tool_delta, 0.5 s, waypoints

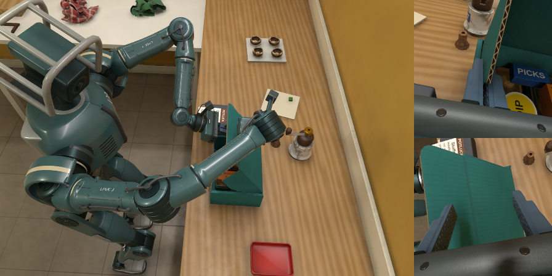R 143 749 578, -3 81 59, 100 7 -5, 71. L 109 931 698, 93 36 -5, -6 1 -100, 3. Base. Camera 1054, 1 81 59, 100 -1 0

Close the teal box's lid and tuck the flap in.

R495483513500500500500 L500500501501500500501 B500500500
